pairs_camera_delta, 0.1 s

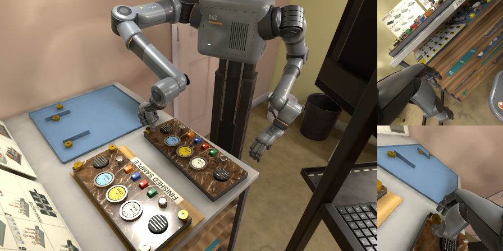R -156 0 980, 0 80 60, -61 -48 63, 33, tips 17 22 123, 26 72 124, 6 72 124, -13 40 67. L 323 115 1107, -2 80 60, 83 -32 45, 80, tips 17 2 123, 28 -94 124, 6 -95 125, -17 -96 121. Base. Camera 1533, 1 -80 -60

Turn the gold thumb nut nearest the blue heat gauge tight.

R: position x=+0 y=+3 z=+3 rotation rx=+0.0 ry=+0.1 rz=+0.1 grip=-1 thumb thumb_x=+0 thumb_y=+1 thumb_z=+0 index index_x=-1 index_y=-1 index_z=+0 middle middle_x=+0 middle_y=-1 middle_z=+0 ring ring_x=+0 ring_y=+0 ring_z=-1 | L: position x=-1 y=+0 z=+0 grip=+1 thumb thumb_x=+0 thumb_y=+0 thumb_z=+0 middle middle_x=+0 middle_y=+1 middle_z=+0 ring ring_x=+0 ring_y=+0 ring_z=+0 | base forward=+0 left=+0 turn_left=+0.0
